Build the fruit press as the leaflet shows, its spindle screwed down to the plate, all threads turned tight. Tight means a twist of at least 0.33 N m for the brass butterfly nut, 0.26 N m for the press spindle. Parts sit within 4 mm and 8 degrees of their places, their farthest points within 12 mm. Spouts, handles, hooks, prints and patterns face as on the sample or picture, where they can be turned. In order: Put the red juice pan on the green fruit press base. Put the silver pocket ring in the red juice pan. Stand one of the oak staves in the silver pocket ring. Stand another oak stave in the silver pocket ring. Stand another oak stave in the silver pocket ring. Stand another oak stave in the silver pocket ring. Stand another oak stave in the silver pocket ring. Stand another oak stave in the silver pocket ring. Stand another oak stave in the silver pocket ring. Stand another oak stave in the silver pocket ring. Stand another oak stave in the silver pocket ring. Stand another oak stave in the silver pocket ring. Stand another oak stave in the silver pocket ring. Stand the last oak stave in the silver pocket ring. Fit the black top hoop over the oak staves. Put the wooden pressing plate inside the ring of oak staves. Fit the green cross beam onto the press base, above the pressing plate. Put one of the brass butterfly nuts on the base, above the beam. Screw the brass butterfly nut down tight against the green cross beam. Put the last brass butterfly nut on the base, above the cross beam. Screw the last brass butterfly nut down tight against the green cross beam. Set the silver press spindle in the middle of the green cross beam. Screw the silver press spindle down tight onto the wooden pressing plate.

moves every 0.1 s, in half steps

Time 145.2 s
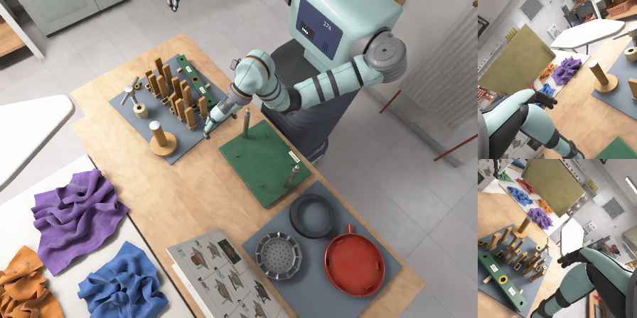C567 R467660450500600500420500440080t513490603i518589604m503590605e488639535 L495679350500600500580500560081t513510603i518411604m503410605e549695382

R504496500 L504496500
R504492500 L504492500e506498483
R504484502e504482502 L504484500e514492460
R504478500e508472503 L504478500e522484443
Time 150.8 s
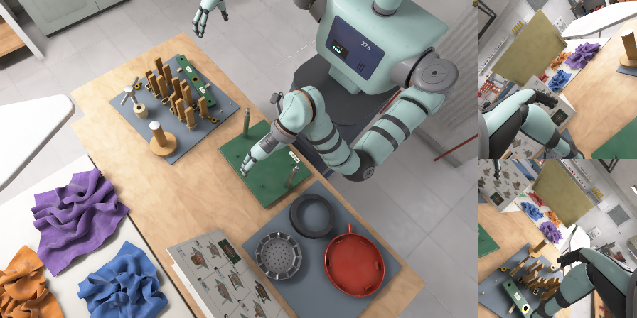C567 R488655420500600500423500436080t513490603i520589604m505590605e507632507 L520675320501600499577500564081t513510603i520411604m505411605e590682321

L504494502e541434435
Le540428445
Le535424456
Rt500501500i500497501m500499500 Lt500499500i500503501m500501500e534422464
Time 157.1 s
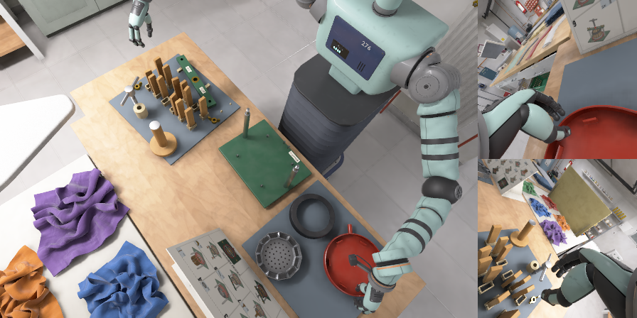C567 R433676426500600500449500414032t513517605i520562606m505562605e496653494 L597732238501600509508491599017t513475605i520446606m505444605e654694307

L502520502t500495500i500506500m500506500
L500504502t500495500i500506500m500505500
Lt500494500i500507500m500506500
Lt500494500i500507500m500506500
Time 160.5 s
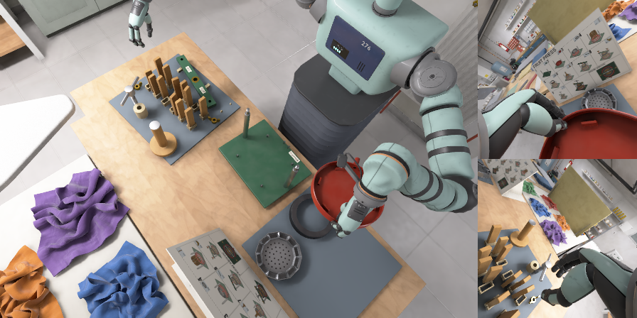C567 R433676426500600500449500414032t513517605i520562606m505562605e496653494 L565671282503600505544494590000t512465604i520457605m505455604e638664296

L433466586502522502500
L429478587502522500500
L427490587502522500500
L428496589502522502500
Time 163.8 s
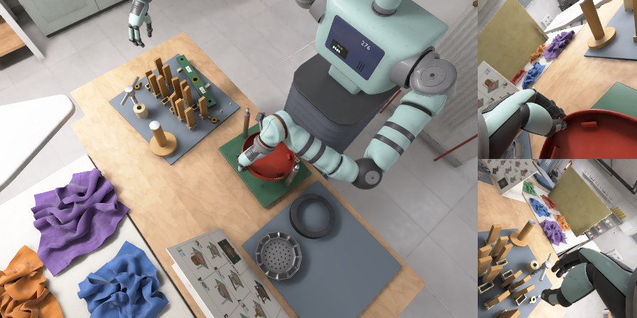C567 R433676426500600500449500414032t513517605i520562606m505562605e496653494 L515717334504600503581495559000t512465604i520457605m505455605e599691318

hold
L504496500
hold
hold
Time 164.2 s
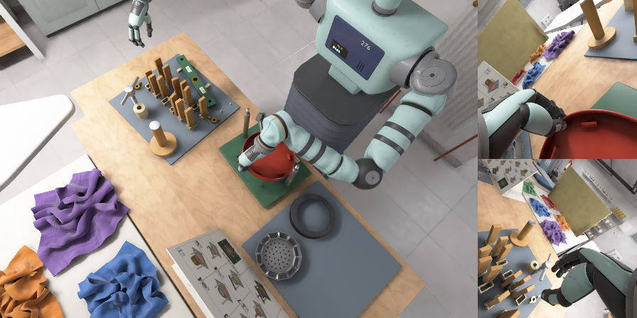C567 R433676426500600500449500414032t513517605i520562606m505562605e496653494 L515717334504600503581495559000t512465604i520457605m505455605e599691318

L502496500502496500500
L502498498502490500500
L500500498502490500500
L500502500502490502500
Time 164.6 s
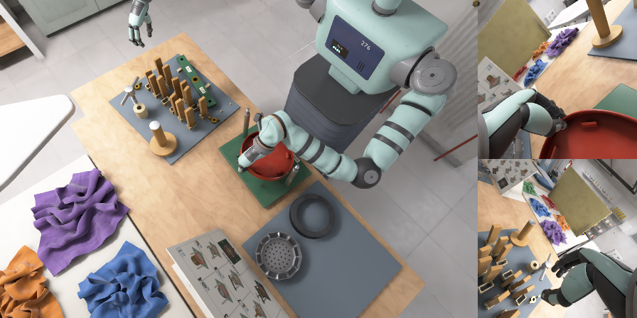C567 R433676427500600500449500414032t513517605i520562606m505562605e496653494 L515718334503600505577494564000t512465604i520457605m505455605e599691319

L502510500
L504518500
L504522500
L504522500
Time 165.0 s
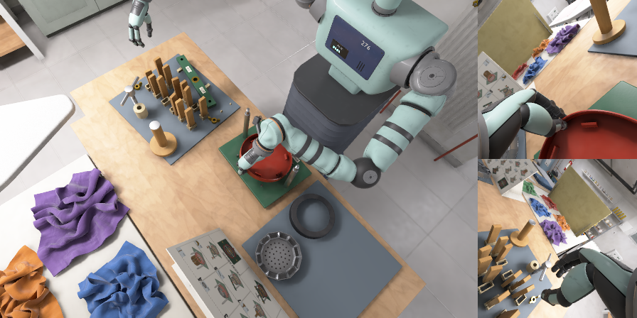C567 R433676426500600500449500414032t513517605i520562606m505562605e496653494 L515723334503600505576495565000t512465604i520457605m505455605e600693320

L502520500
L502520500
L504522500
L504522500
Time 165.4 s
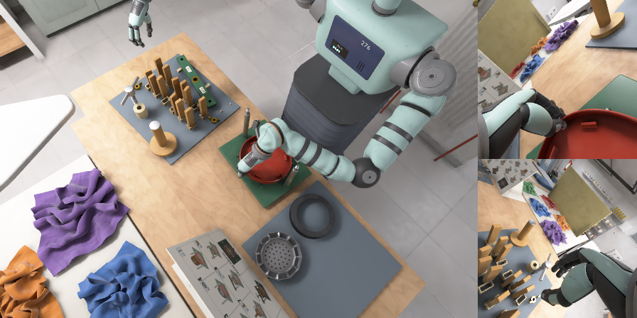C567 R433676427500600500449500414032t513517605i520562606m505562605e496653494 L515728334503600505576495565000t512465604i520457605m505455605e601695321

L504522500
L502518500
L502510502
hold
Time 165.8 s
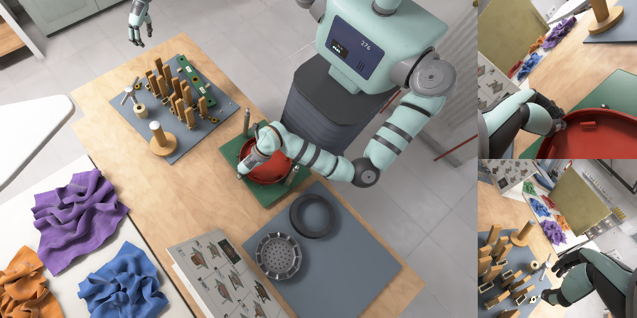C567 R433676426500600500449500414032t513517605i520562606m505562605e496653494 L514732334503600505576494565000t512465604i520457605m505455605e601697322

L504496500
hold
L504496500
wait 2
Lt503478489i497511495m499509495
L504494500t500499500i500501500m500501500
Lt500501500i500499500m500499500
L504492500t500501500i499499500m501499500
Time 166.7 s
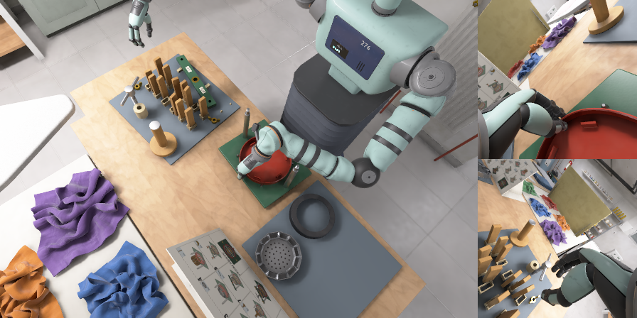C567 R433676426500600500449500414032t513517605i520562606m505562605e496653494 L515732334503600505576494565000t512467605i521456606m505454605e601697321

Lt500501499i500498499m500498499
L502490500t500502499i500498499m500498499
L502468502t500508500i500490500m500491500
L506444501t501516500i500485500m500486501
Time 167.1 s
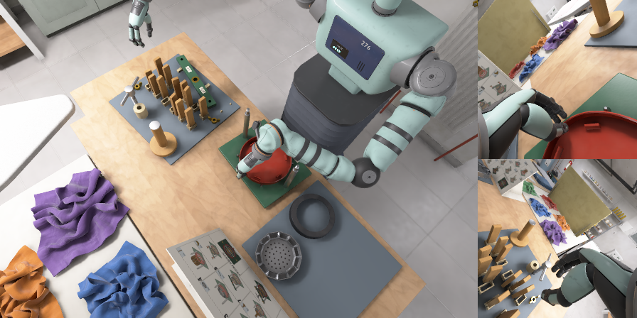C567 R433676427500600500449500414032t513517605i520562606m505562605e496653494 L515729334503600505576494565005t512470604i521452605m505451605e601696321

L524428497t501516500i500484500m500485500
L541422487498500500500i499489500m500491500
L545436457498502500500t500505500
L541456421i499498500
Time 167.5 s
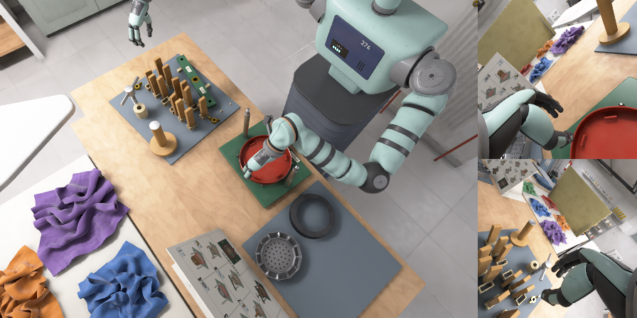C567 R433676427500600500449500414032t513517605i520562606m505562605e496653494 L521714330502600504576496565035t513485604i520437605m505437605e604692316

L530476394500502498500
L519490381500504498500
L514496378
L512500376498502500500
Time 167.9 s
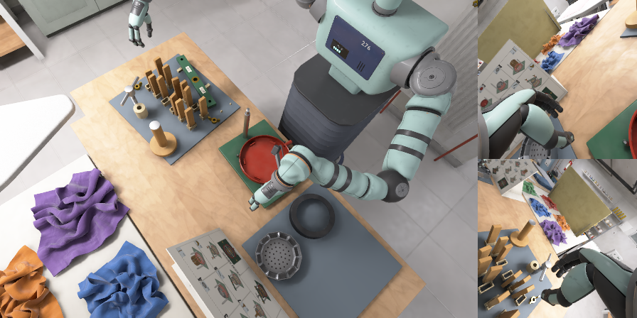C567 R433676426500600500449500414032t513517605i520562606m505562605e496653494 L526711301504600504578494563036t513485604i520436605m505437605e614687308

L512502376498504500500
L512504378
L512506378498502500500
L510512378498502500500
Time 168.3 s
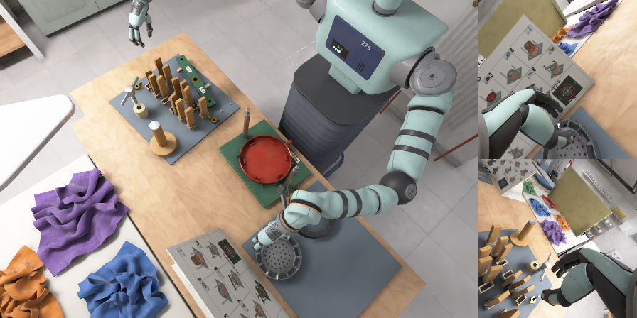C567 R433676426500600500449500414032t513517605i520562606m505562605e496653494 L528713274505600504579494561036t513485604i520436605m505437605e615683305

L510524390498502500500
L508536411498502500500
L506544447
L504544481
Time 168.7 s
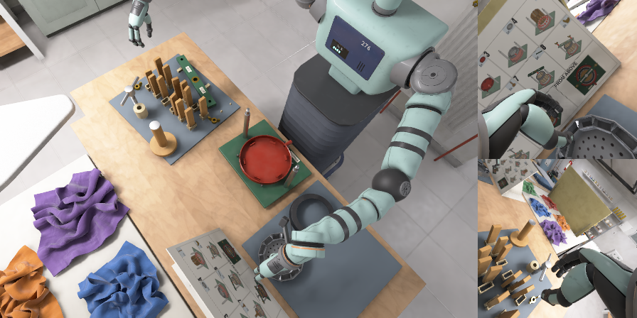C567 R433676426500600500449500414032t513517605i520562606m505562605e496653494 L529722257505600504580494560036t513485604i520436605m505437605e609679306

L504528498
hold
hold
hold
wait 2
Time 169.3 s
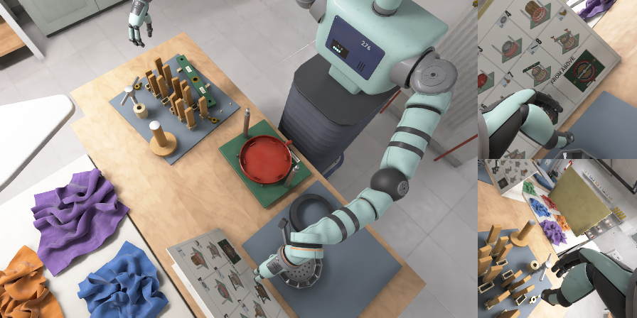C567 R433676426500600500449500414032t513517605i520562606m505562605e496653494 L529724257505600503580494560036t513485604i520436605m505437605e609681307

hold
L521484494
L544472483500496502500
L564476475500494502500
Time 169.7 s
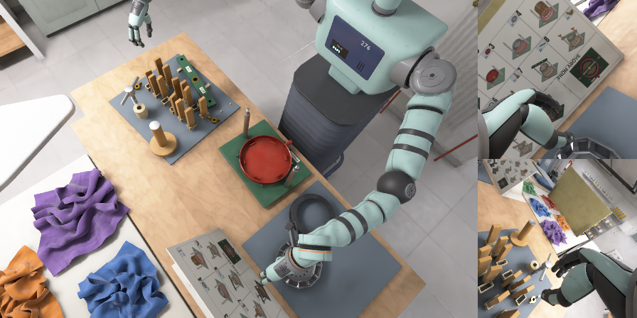C567 R433676426500600500449500414032t513517605i520562606m505562605e496653494 L534721254504600503579495561036t513485604i520436605m505437605e614681305

L569488472500494500500
L550510480
L525528491500498500500
L508522499
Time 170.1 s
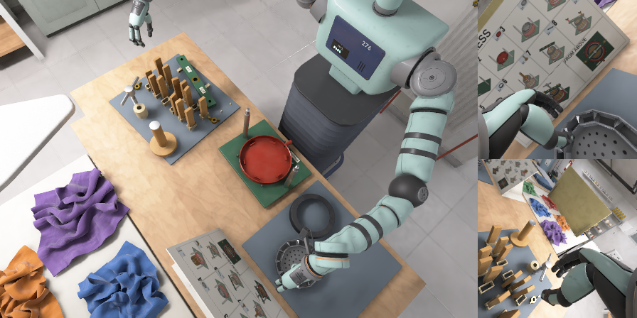C567 R433675426500600500449500414032t513517605i520562606m505562605e496653494 L543725251504600503577495564036t513485604i520436605m505437605e622683303

hold
hold
hold
hold
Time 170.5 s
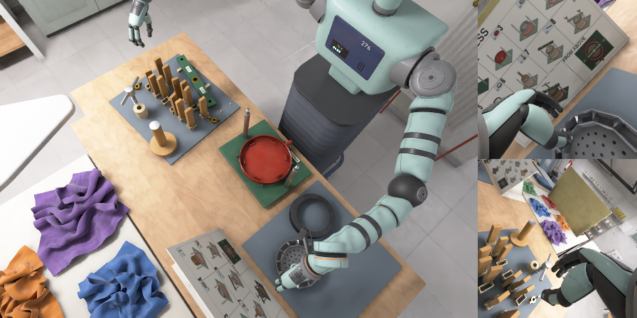C567 R433676426500600500449500414032t513517605i520562606m505562605e496653494 L543725251504600503577495563036t513485604i520436605m505437605e622683303

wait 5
L502498502
hold
hold
hold
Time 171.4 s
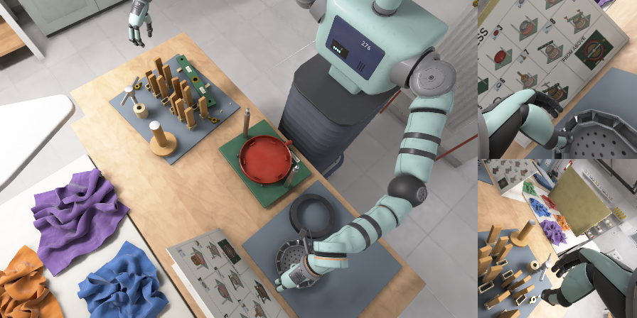C567 R433676426500600500449500414032t513517605i520562606m505562605e496653494 L543725251504600503577495563036t513485604i520436605m505437605e622684304

L502514502t500495500i500505500m500505500
L504532502
L506536501t500495500i500505500
L504532502500498500500t500496500i500505500m500505500
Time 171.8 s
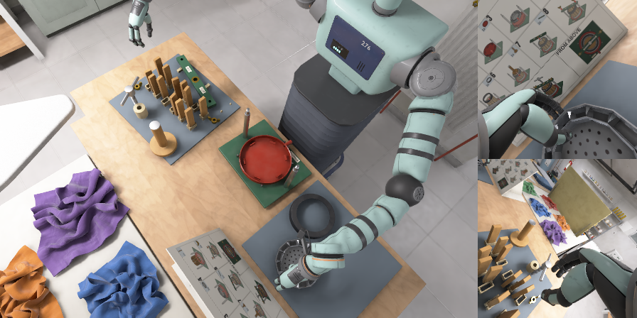C567 R433676426500600500449500414032t513517605i520562606m505562605e496653494 L543732251504600503577495564026t513480604i520441605m505442605e622686305

L502518502t500496500i500505500m500505500
Li500505500
Lt500496500i500505500m501500500
Lt500496500i500500499m500499500
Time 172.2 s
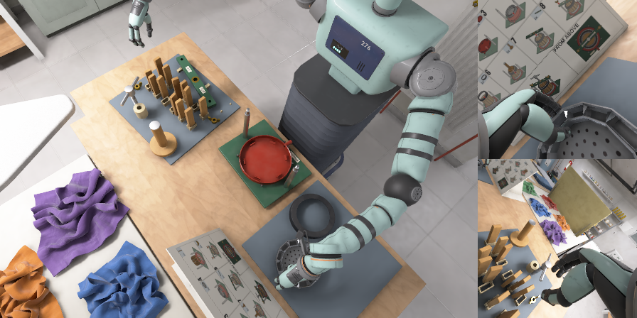C567 R433676426500600500449500414032t513517605i520562606m505562605e496653494 L543734251504600503577495564019t513476604i520446606m505445605e621687305

Lt500496500i500499500m500499500
Lt500497499i500504499m500503499
Lt501486496i499510498m500508498
Lt502477491i498515496m499512495
Lt503474489i497515495m499512495
Lt503473489i497515495m499512495
Lt503473488
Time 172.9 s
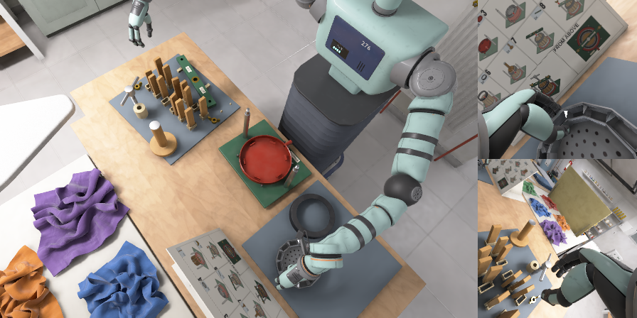C567 R433676426500600500449500414032t513517605i520562606m505562605e496653494 L543734251504600503577495564014t513474604i519447606m505447605e621687305

hold
L504494502
L502486502
L502476502
L502460502
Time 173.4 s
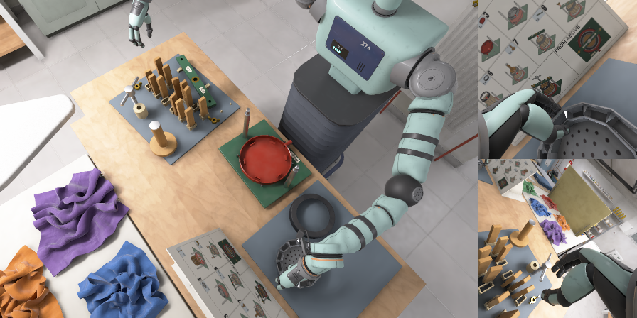C567 R433676426500600500449500414032t513517605i520562606m505562605e496653494 L543733251504600503577495564014t513474604i519447606m505447605e622686305

L502444502
L500426504
L497416510
L485420528e493468491
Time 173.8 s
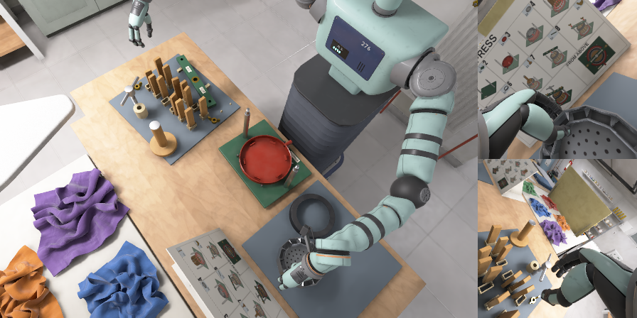C567 R433676426500600500449500414032t513517605i520562606m505562605e496653494 L543719252503600503577496564015t513476605i519449605m505448604e623682302

L471430548500502500500e485476494
L456444570500504500500e476488503
L447452581500502502500i499513495m500509497e467492508
L444460587500502502500e459494511
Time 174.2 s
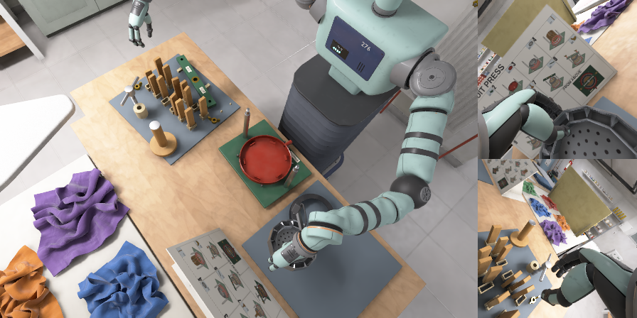C567 R433675426500600500449500414032t513517605i520562606m505562605e496653494 L534707265501600501578498563015t513476605i519449605m505448604e620679302

L442464589500502500500e453494513
L442466589500502500500e447494516
L444468589498502502500e446492520
L446468589e446490522
